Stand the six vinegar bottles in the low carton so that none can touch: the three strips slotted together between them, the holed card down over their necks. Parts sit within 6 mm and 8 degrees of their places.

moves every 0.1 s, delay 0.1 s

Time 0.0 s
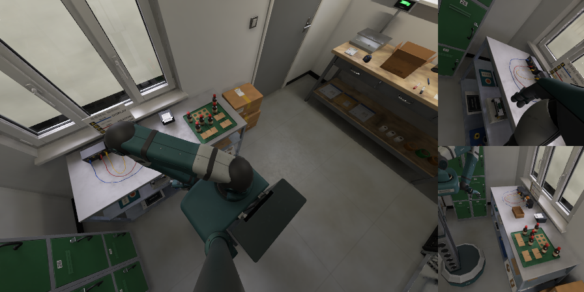C562 R440722296500600499403500524096t515488623i521606624m504606625e428591303 E459562

hold
B501500502
B502500507
B505500515
B507500523
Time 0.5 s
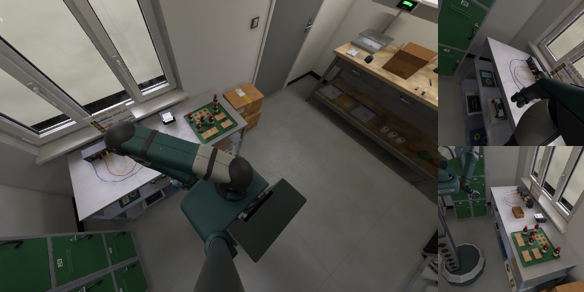C562 R440722296500600499403500524096t515488623i521606624m504606625e428591303 E459562

B510500530
B512500537
B514501543
B516501550
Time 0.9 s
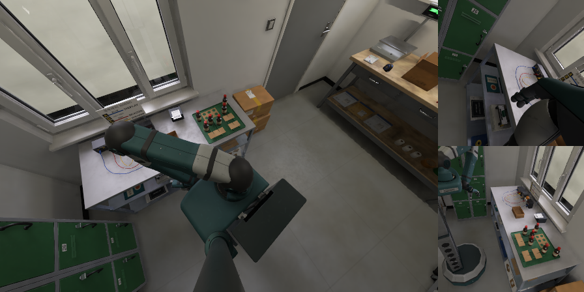C562 R440722296500600499403500524096t515488623i521606624m504606625e428591303 E459562

R500500499 B519501555
B521501561
B522501566
B523502571
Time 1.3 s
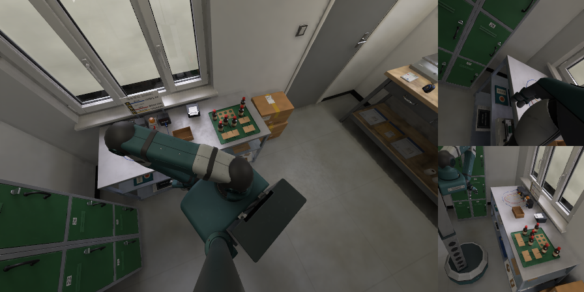C562 R440722296500600499403500524096t515488623i521606624m504606625e430591304 E459562

B524502575
B526502578
B527502580
R499500500 B528502583
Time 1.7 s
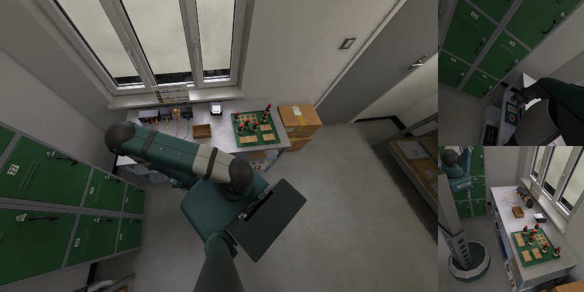C562 R440722296500600499403500524096t515488623i521606624m504606625e428591303 E459562

B528502584
B528502586
B528503586
B528503585
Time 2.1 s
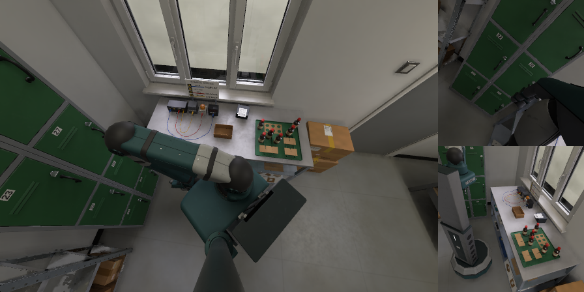C562 R440722296500600499403500524096t515488623i521606624m504606625e430591305 E459562

B528503582
B527502580
B526502578
B525502577
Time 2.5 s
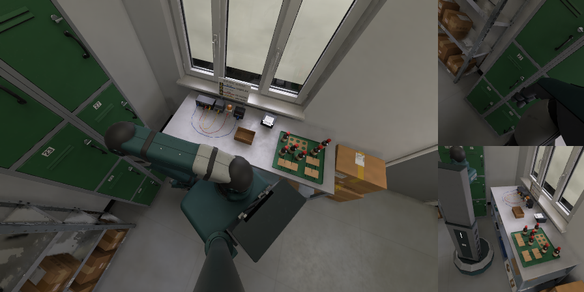C562 R440722296500600499403500524096t515488623i521606624m504606625e430591304 E459562

B524502574
B523502569
B521502563
B519502558
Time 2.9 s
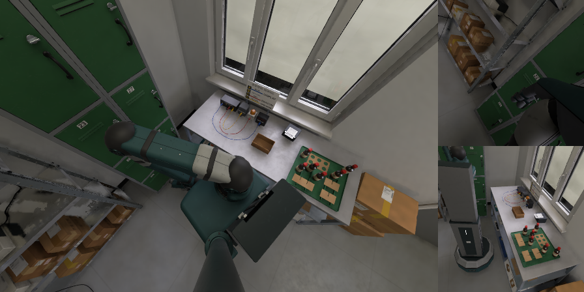C562 R440722296500600499403500524096t515488623i521606624m504606625e430591304 E459562

B517502552
R501500500 B516501546
B514501539
B511501533
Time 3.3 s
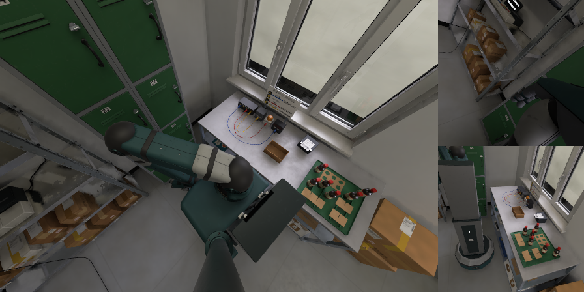C562 R440722296500600499403500524096t515488623i521606624m504606625e429591304 E459562

B508501528
B506501520
B504501513
R500500501 B501501506
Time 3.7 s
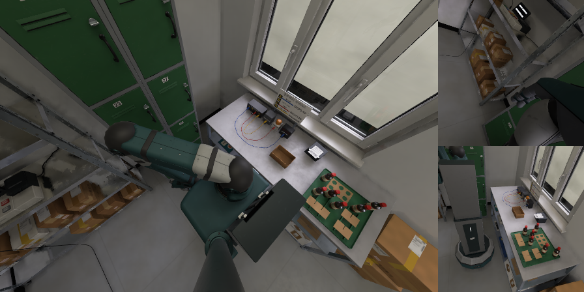C562 R440722296500600499403500524096t515488623i521606624m504606625e428591304 E459562

B495501502
B487501501
B478501503
B470501505
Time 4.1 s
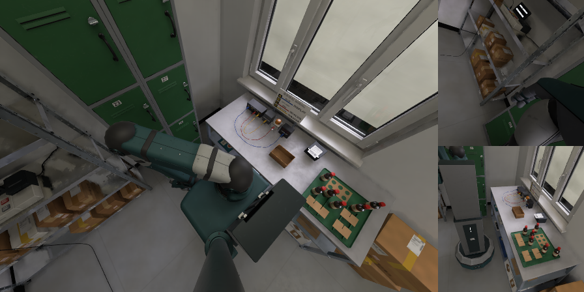C562 R441722296500600499403500524096t515488623i521606624m504606625e428591303 E459562

B462500507
B455500508
B448500507
B443500506
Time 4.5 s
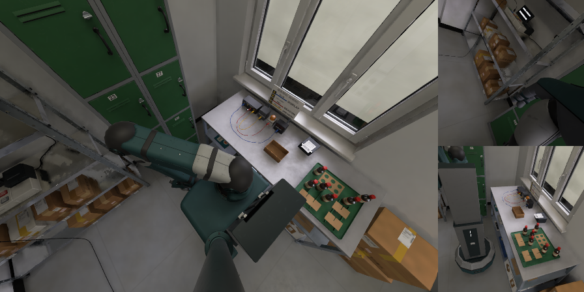C562 R441722296500600499403500524096t515488623i521606624m504606625e427591305 E459562

B437499506
B434499506
B431499505
B429499504
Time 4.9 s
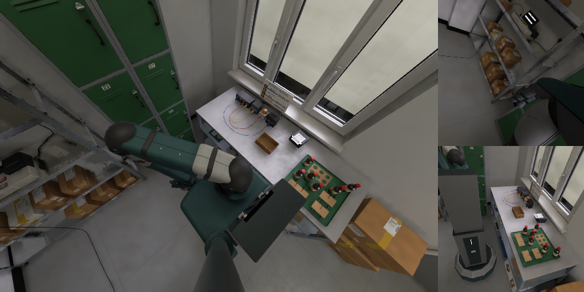C562 R440722296500600499403500524096t515488623i521606624m504606625e426591306 E459562

B428499503
B428499502
B429499502
B431499501
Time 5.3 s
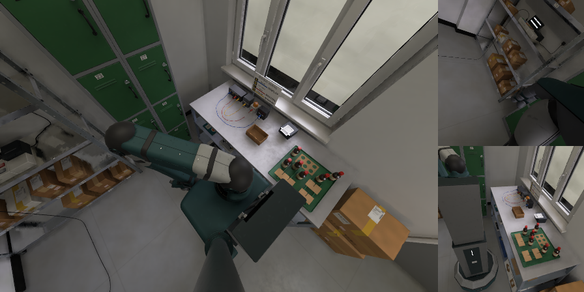C562 R440722296500600499403500524096t515488623i521606624m504606625e425591306 E459562

B435499500
B439499500
B444499499
B450499499
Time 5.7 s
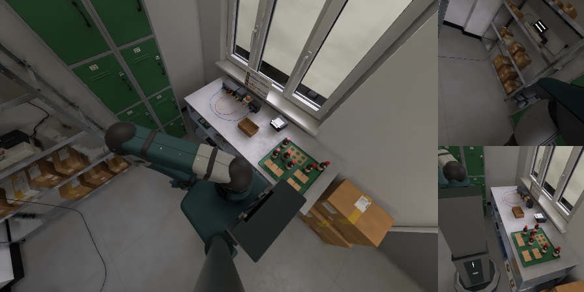C562 R440722296500600500403500524096t515488623i521606624m504606625e426591306 E459562

B458499498
B465499498
B472499498
B481499498
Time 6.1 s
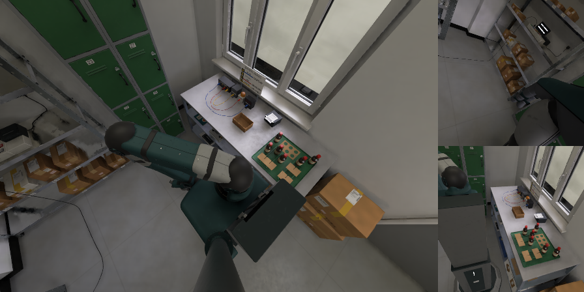C562 R440722296500600500403500524096t515488623i521606624m504606625e427591305 E459562

B490499498
hold
hold
hold
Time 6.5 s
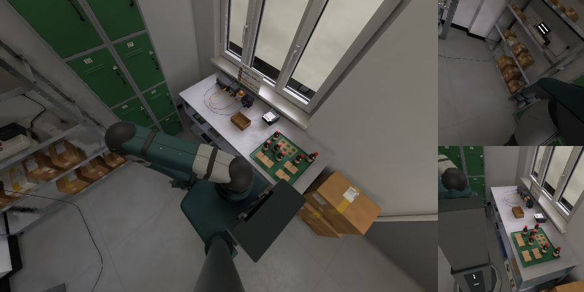C562 R440722296500600499403500524096t515488623i521606624m504606625e428591303 E459562

hold
hold
hold
hold
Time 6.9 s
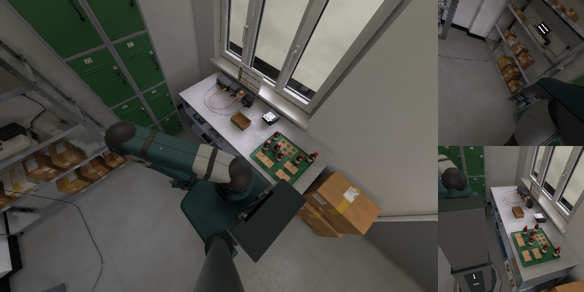C562 R440722296500600499403500524096t515488623i521606624m504606625e428591303 E459562

B500500500 E491498
E467492
E435484
E408477
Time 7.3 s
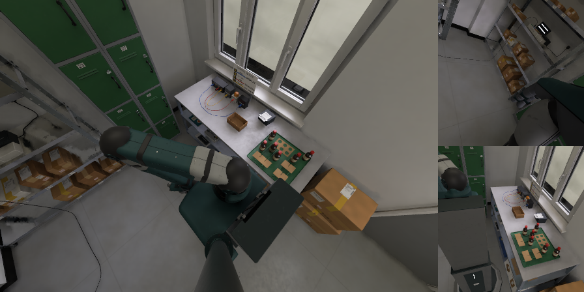C561 R436722292500600499402500517096t515488623i521606624m504606625e423592298 E455561

E398475
E411478
E442486
hold
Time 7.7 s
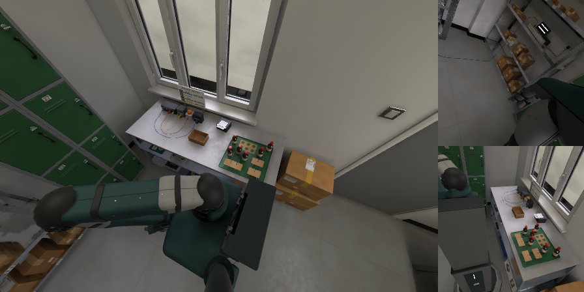C556 R418724263500600499402500478096t515488623i521606624m504606625e404593264 E432555

hold
hold
hold
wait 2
R497499510500504500500t500505501i500495501m500494500
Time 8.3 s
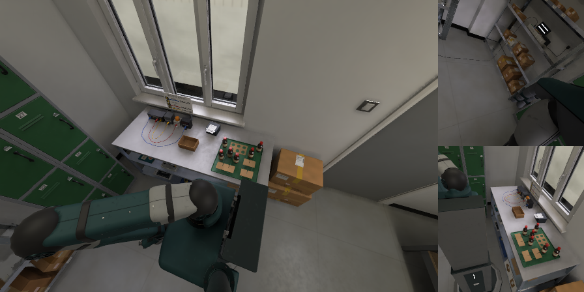C555 R416724258500600499404500472096t515488623i521606624m504606625e402594258 E428554

R493497521500509500500t500512501i500488501m500488500
R488495535500515500500t500508501i500493501m500488500
R484494548500520500500t500505500i500496500m500495500
R482493558500523500500t500503500i500498500
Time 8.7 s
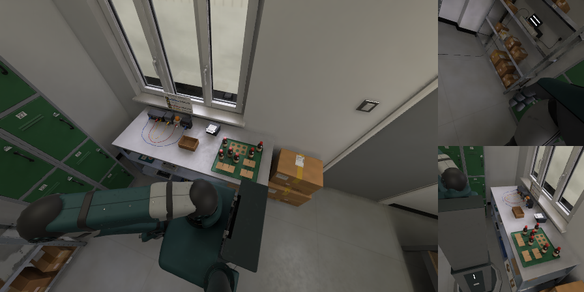C555 R412723268500600499401500488083t515498624i521596626m504594625e399591274 E428554

R480492563500524500500t500512501i500492501m500497500
R481491566501524500500t500504500i500499500m500498500
R483491568501523500500t500511501i500494501m500495500
R491490568501522500500t500495499i500502499m500501500
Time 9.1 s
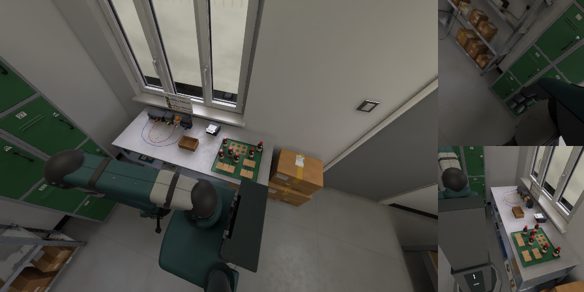C555 R404719294500600499403500522072t515505625i521592626m504592625e405582301 E428554

R500489568501522500500m500501500
R510488569501522500500t500493499
R519488568501522500500
R523489567501521500500
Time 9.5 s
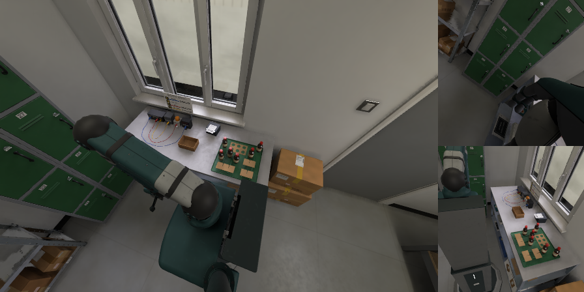C555 R404715318500600499412500548076t515502624i521593625m504593625e414576317 E428554

R524489566501520500500
R528487563501520499500
R535487559500519499500
R544486552501520500500
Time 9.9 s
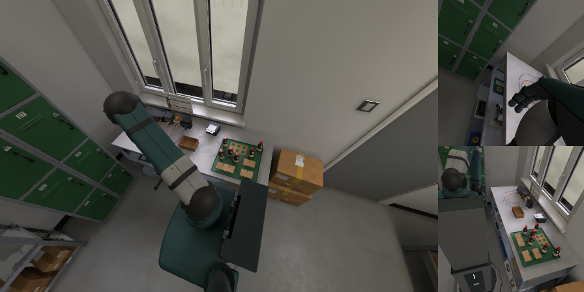C555 R415710347500600499433500575077t515501624i521593625m504593625e435568335 E428554

R552486545501520500500
R557486540501520499500
R559485537501520499500
R560485535500519499500
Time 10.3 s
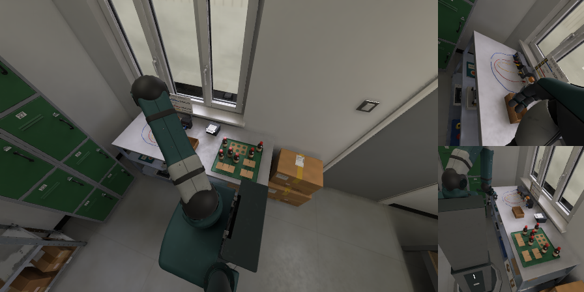C555 R435704366499600500458500591077t515501624i521593625m504593625e454562342 E428554

R561485535500519499500
R561486535501518499500
R561486535501518499500
R562485534500517499500
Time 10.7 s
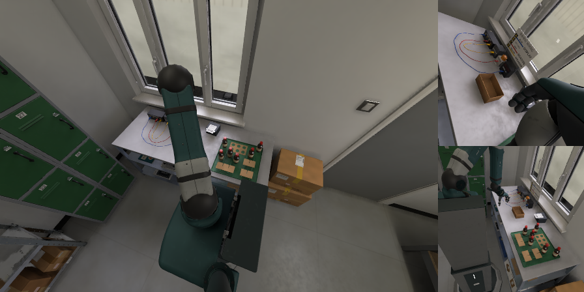C555 R456699378499600500480500598077t515501624i521593625m504593625e468558343 E428554

R563485531500517499500
R564484524500516499500
R566485516500516499500
R563485508501515499500
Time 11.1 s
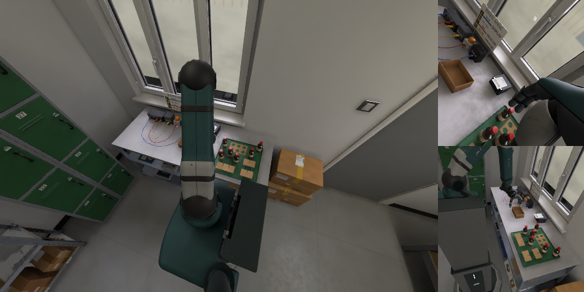C555 R481692391499600499505501600077t515501624i521593625m504593625e483554340 E428554

R557487503501513499500
R544490501500510499500
R530494500500507499500
R516497499
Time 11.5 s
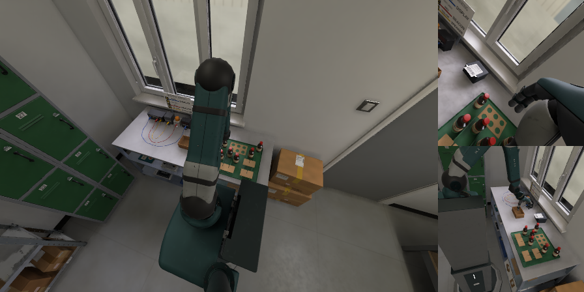C555 R503687394499600500524500597077t515501624i521593625m504593625e493552336 E428554

hold
hold
hold
hold
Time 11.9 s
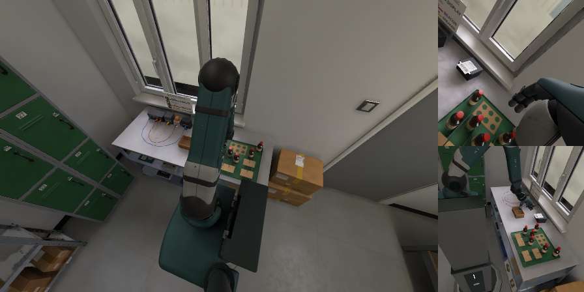C555 R507686393500600500527500596077t515501624i521593625m504593625e495551335 E428554

R500502500
R500505500e500506500
R500510500e500510499
R500514500e500514499
R500517500e500517499
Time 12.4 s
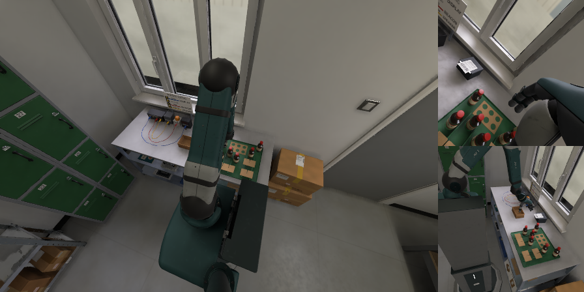C555 R507686393500600500527500596077t515501624i521593625m504593625e495551335 E428554

R500521500e500521500
R500525500e501524502
R500526500e501525504
R500524500e501523502
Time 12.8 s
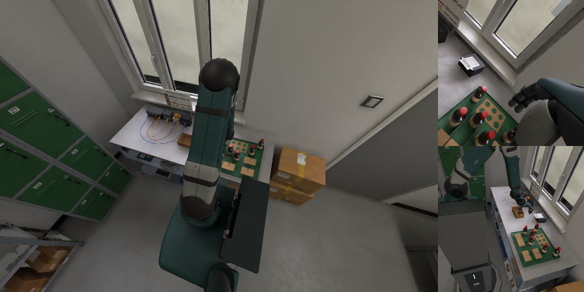C555 R508687393500600500527500596077t515501624i521593625m504593625e495552335 E428554

R500522500e500522501
R500521500e500521500
R500521500e500521500
R500520500e500520499
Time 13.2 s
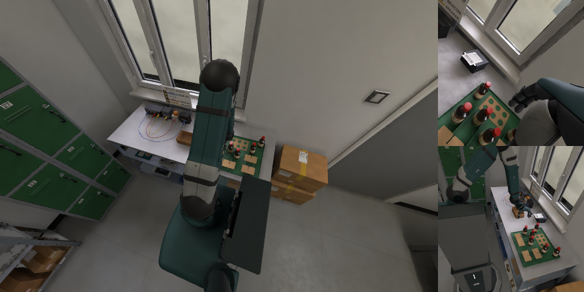C555 R508688393500600500527500596077t515501624i521593625m504593625e496554336 E428554

R500521500e500521500
R500520500e500520499
R500521500e500521500
R500521500e500521500
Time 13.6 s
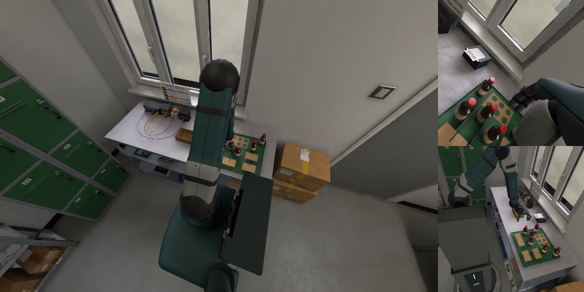C555 R508688393500600500527500596077t515501624i521593625m504593625e496552336 E428554

R500520500e500520499
R500521500e500521500
R499521500e500521500
R499522500e500521500
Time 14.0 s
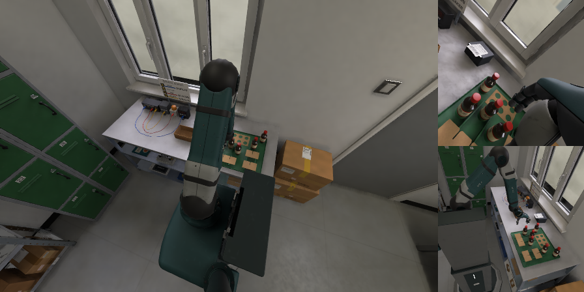C555 R508688393500600500527500596077t515501624i521593625m504593625e496552336 E428554

R500521500e500521499
R500521500e500521499
R500522500e500522500
R500522500e500522500
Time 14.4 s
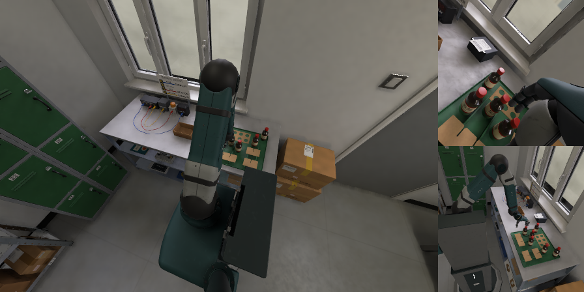C555 R507688393500600500526500596077t515501624i521593625m504593625e496553336 E428554

R500522500e500522500
R500521500e500521499
R500521499e500521499
R500522500e500522500
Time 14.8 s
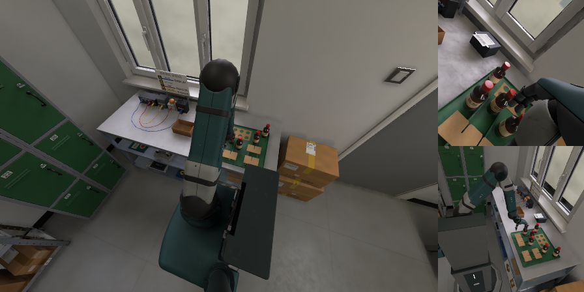C555 R507688393500600500527500596077t515501624i521593625m504593625e496553336 E428554

R500522500e500522501
R500521500e500521500
R500521500e500521499
R500520500e500521499
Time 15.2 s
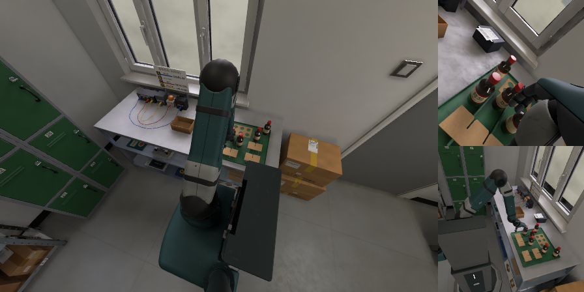C555 R507688393500600500527500596077t515501624i521593625m504593625e496552336 E428554

R500519500e499519498
R500515500e499517496
R500512500e499513497
R500507500e500507499
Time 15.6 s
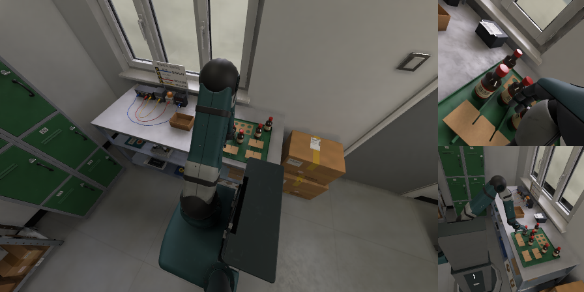C555 R508687393500600500527500596077t515501624i521593625m504593625e495551335 E428554

hold
hold
hold
hold
R500511502
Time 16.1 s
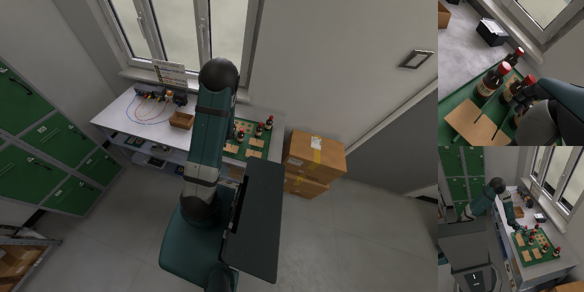C555 R508686393500600500527500596077t515501624i521593625m504593625e495551335 E428554

R501522505
R502533508
R502539509
R501537506500500500500
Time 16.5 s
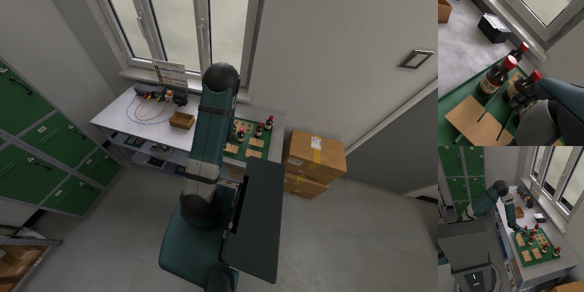C555 R508694395500600500526500596077t515501624i521593625m504593625e497558341 E428554

R501531504
R500524502500500500500
R500518500
R500510499
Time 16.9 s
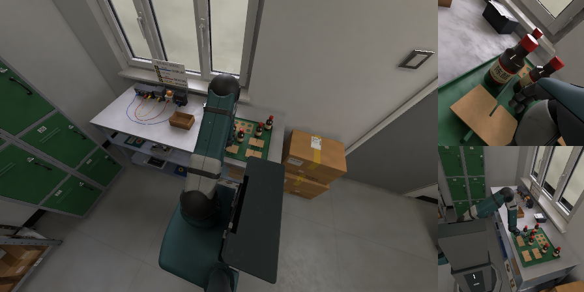C555 R508708397500600500526500596077t515501624i521593625m504593625e499569350 E428554

hold
R500500500
hold
Rt500506500i500494500m500495500
hold
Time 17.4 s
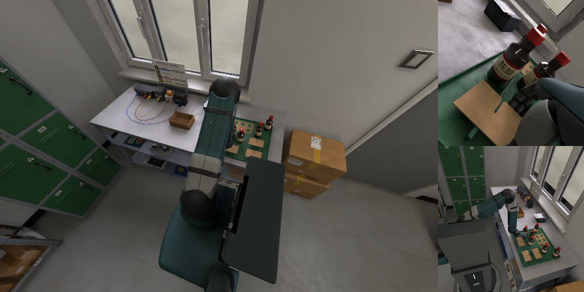C555 R508711397500600500526500596077t515501624i521593625m504593625e500572352 E428554

Rt500506500i500494500m500495500
Rt500505500i500494500m500495500
Rt500505500i500494500m500495500
Rt500500501i500500501m500495500
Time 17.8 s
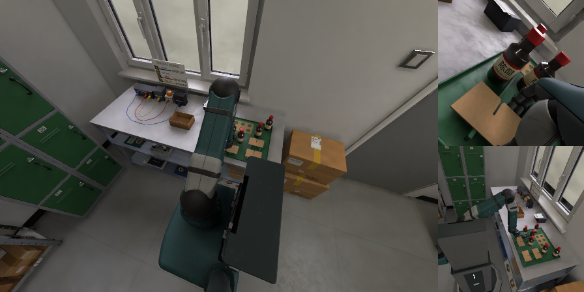C555 R508711397500600500526500596064t515507624i521586625m504586625e500572352 E428554

Rt500503500i500498500m500500499
Rt500508500i500496500m500500499
Rt500511500i500494500m500499500
Rt500509500
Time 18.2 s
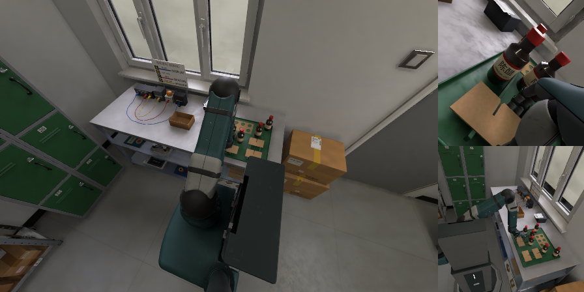C555 R508711397500600500526500596063t515507624i521585626m504585625e500572352 E428554

Rm500497500
hold
R500499499t501508500
R499491496
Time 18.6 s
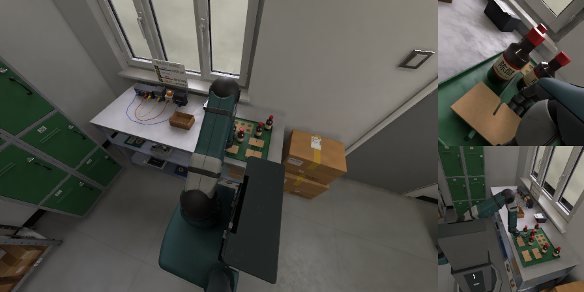C555 R508711397500600500526500596062t515508625i521585626m504585625e500572352 E428554

R497483494498497499500
R496483493493489494500
R495486494489480490500
R495489495485472488500
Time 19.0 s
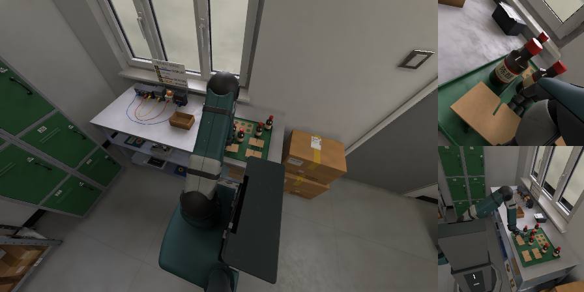C555 R508705395506600494516505599062t515508625i521585626m504585625e498566348 E428554

R494490495483468487500
R494491494483466488500
R494491493483466489500
R495492493484465491500
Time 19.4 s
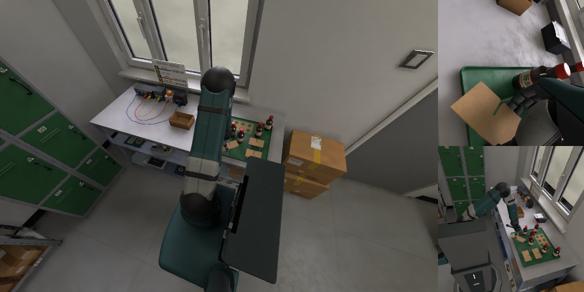C555 R506700391531593479473529592062t515508625i521585626m504585625e495561345 E428554

R495492493484464492500
R495492493484464494500
R496492493485464495500
R497494495486463497500
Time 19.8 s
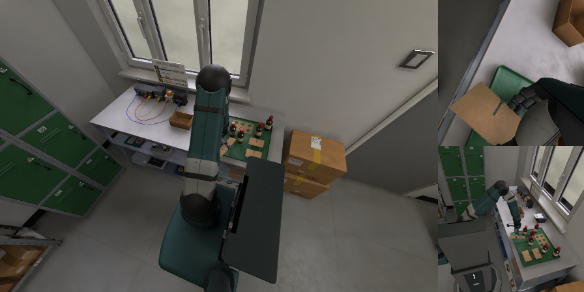C555 R505697388552583481437552557062t515508625i521585626m504585625e492559344 E428554

R499497498486462498500
R501501501487463499500
R502503503488462501500
R503505505488462503500
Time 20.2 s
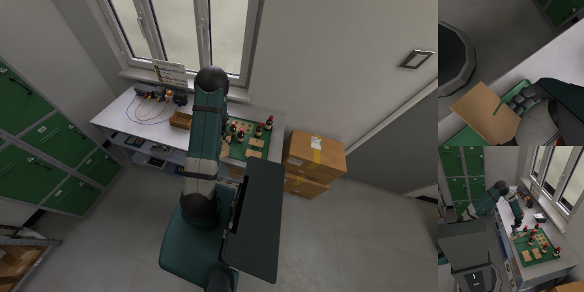C555 R505696388560580497420560505062t515508625i521585626m504585625e490561345 E428554

R504506507488462504500
R505506508489463506500
R505505508489463508500
R506505508489463510500
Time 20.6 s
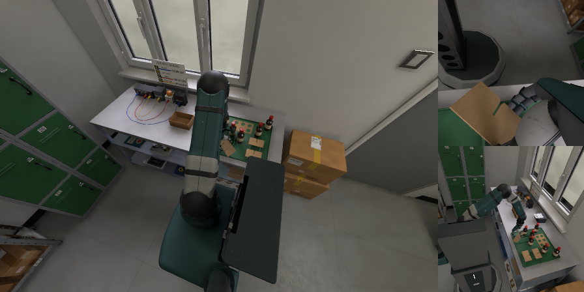C555 R507698392548586517431549446062t515508625i521585626m504585625e491568351 E428554

R506506509490464511500
R505506509491467512500
R504506508492471512500
R503510508494479510500
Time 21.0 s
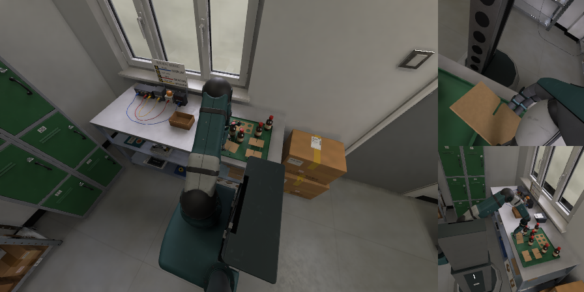C555 R508701396525594522456531416062t515508625i521585626m504585625e494574354 E428554

R503515508497487506500
R502516507499495503500
R501514505
R500508502
